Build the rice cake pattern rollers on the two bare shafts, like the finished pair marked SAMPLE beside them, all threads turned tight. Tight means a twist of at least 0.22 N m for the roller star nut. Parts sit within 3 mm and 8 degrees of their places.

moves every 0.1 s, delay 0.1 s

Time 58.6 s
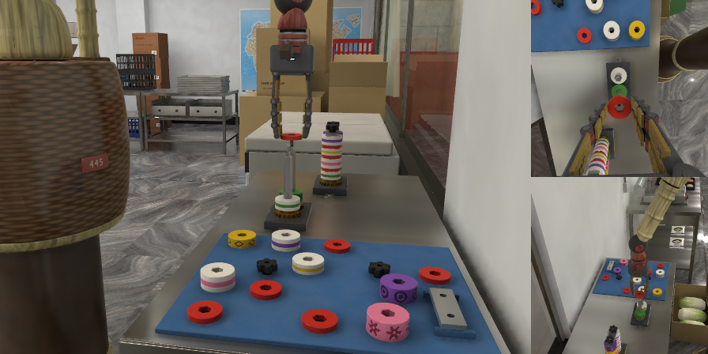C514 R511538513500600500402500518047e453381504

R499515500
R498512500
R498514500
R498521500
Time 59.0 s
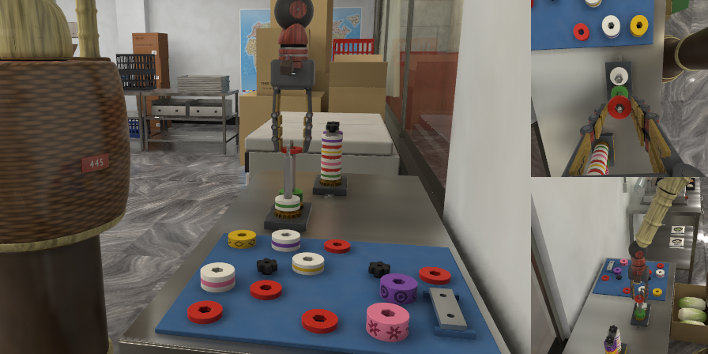C514 R512546513500600500402500518047e457386504

R499529500
R499535500
R499533500
R499527500
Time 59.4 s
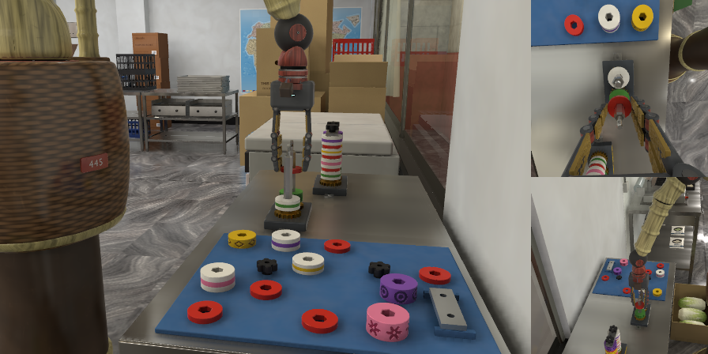C514 R512559513499600500402499518047e463396506

R498517500
R499509500
R499503500
hold
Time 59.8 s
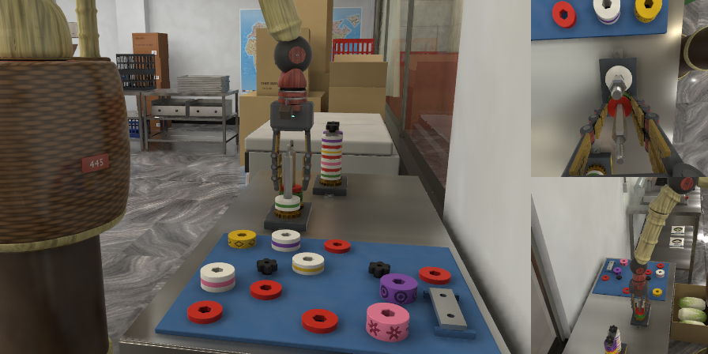C514 R512568513500600500402500518047e467403506

hold
R499498500
hold
hold
hold
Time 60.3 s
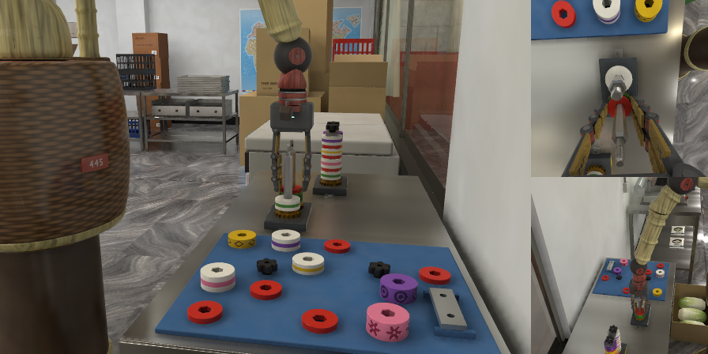C514 R512568513500600500402500518047e467403506

hold
hold
hold
hold
R498498500500500500513
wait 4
